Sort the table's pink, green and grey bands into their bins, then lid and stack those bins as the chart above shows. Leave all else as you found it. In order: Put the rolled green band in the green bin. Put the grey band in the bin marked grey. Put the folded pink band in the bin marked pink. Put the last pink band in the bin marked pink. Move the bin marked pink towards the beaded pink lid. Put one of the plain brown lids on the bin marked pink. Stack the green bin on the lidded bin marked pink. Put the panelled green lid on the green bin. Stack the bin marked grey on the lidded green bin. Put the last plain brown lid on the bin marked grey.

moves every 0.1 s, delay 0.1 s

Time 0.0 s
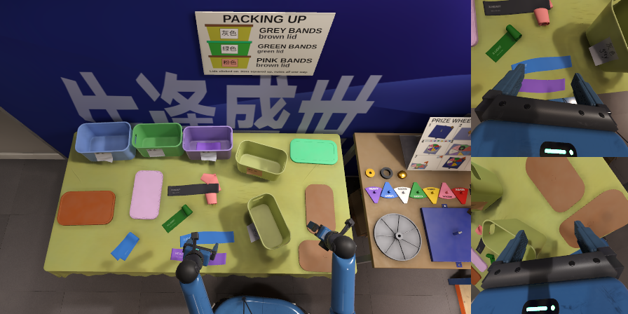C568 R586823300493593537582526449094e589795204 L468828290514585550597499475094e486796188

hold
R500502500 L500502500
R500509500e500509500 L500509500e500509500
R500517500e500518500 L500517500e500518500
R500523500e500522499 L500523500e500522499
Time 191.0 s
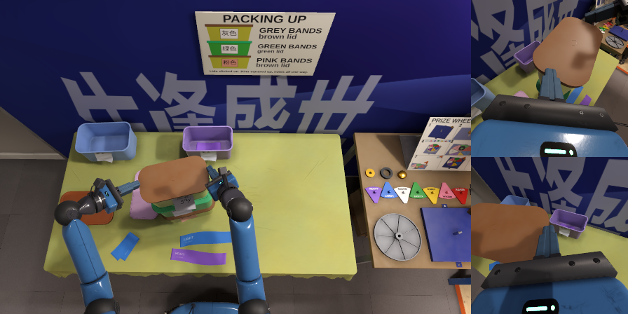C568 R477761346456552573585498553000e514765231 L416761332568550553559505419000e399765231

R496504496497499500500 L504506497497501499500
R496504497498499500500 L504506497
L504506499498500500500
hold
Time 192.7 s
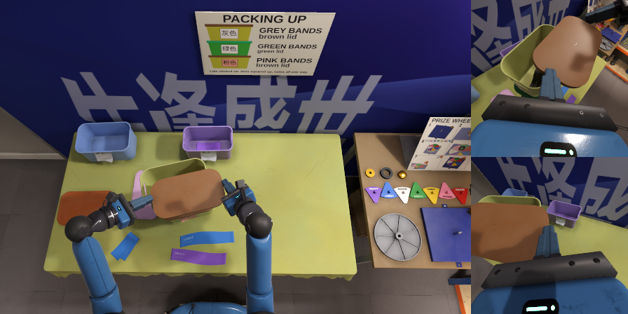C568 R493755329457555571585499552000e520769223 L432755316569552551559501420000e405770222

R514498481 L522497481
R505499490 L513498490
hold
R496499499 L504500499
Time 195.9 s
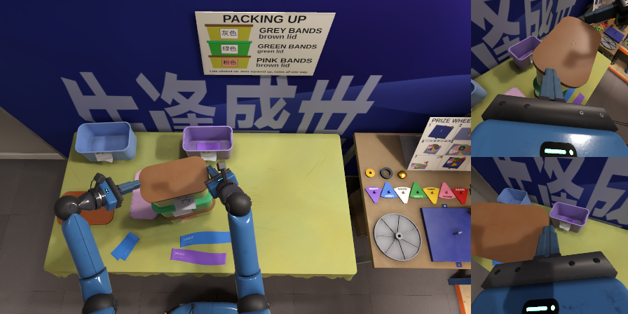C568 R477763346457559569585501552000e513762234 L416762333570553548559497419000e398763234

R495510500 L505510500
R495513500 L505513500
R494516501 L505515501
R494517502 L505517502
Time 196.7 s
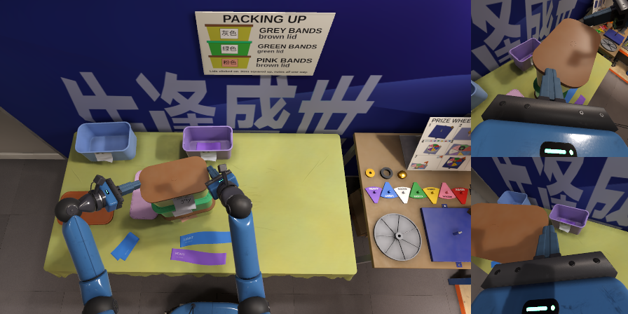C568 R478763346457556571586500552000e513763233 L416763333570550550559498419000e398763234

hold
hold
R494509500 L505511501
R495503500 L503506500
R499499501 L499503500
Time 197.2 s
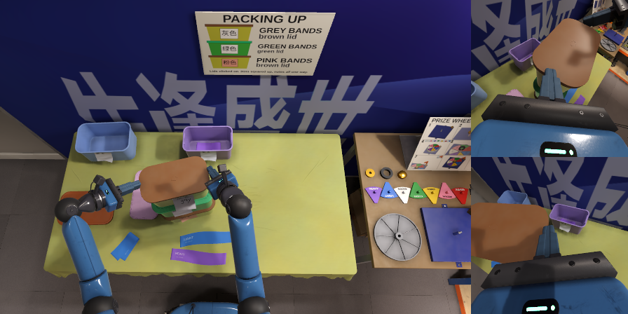C568 R478764346457556571586500552000e513763233 L416763332570550550559498419000e398763234

R503494502 L494498499
R507484501 L491488497
R510475500 L491477496
R509475500 L493475496
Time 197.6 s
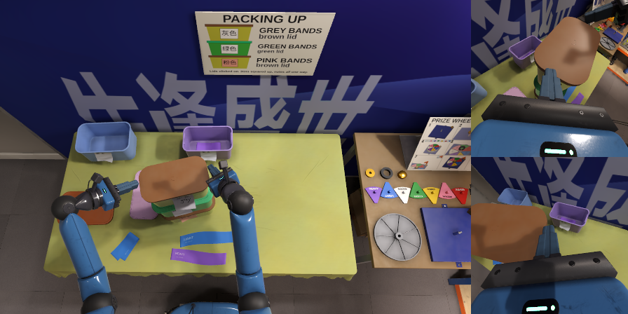C568 R478762347457559568585501553000e514762235 L414762333570552548558496419000e397763235

R506479501 L495479497
R503488501 L498488499
hold
hold
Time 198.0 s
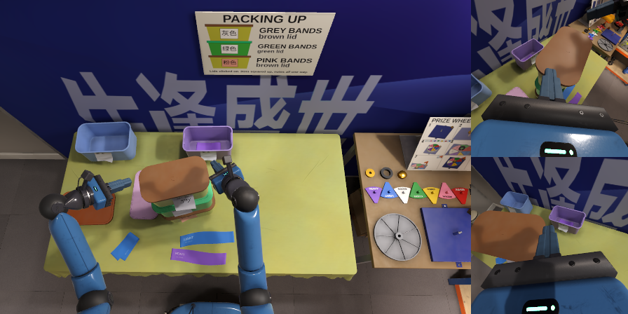C568 R482752347456559568585501553000e515759239 L412752331570553548558496419000e395760238

hold
R510492496500500500540 L490497496500500500540
R521482493500500500540 L479494493500500500540
R529475490500500500540 L471491492500500500540
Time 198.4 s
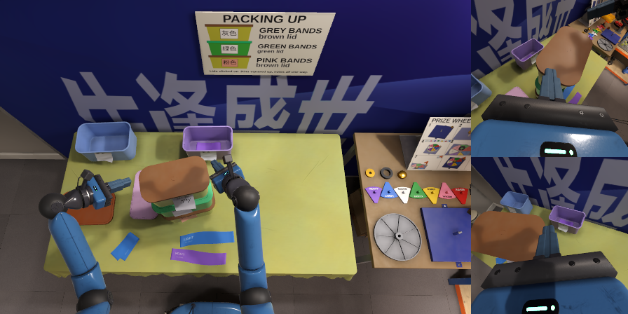C568 R482752347456559568585502553000e515759240 L411752331570553548558496419000e394760238

R533472489500500500540 L467490491500500500540
R529475491500500500540 L470492492500500500540
R521481494499500500540 L478494494500500500540
R511491497499500500540 L489497498500500500540
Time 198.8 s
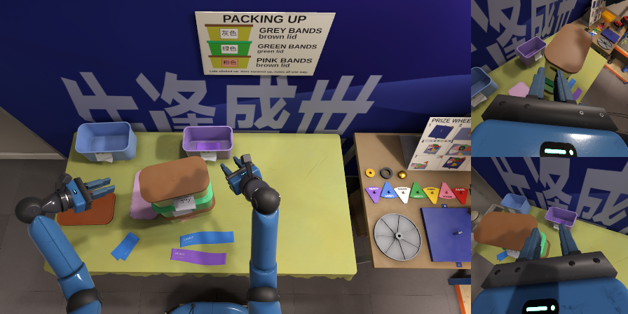C568 R496740342456559568585502553045e521757242 L397748327570553548558496419029e387758238

R503498499500500500535 L497499500500500500540
L500500500500500500536
hold
hold
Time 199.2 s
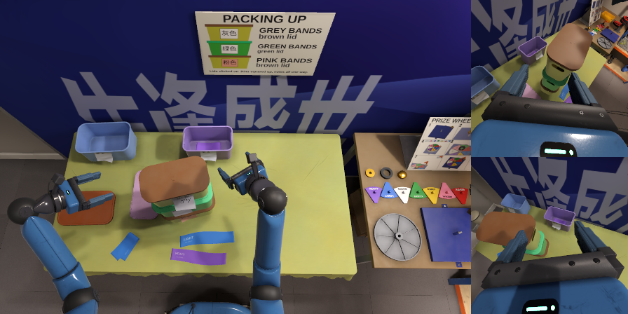C568 R499737342456559568585502553094e523757243 L394747327570553548558496419087e386757238

hold
hold
hold
hold
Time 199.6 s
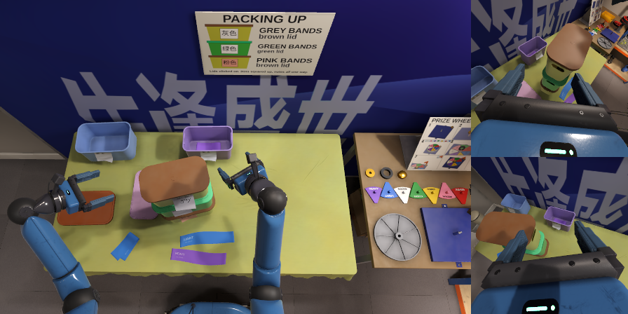C568 R499737342456559568585502553094e522757243 L394747327570553548558496419094e386757238

hold
hold
hold
hold
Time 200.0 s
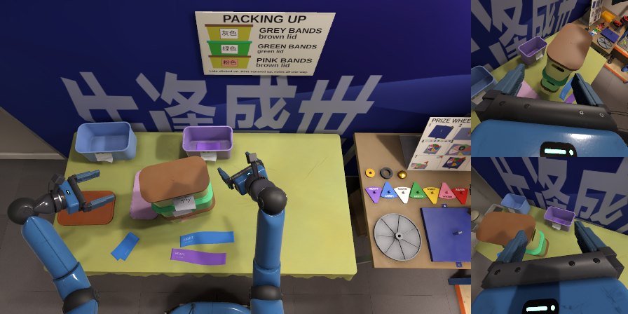C568 R499737342456559568585502553094e522757243 L394747327570553548558496419094e386757238

done
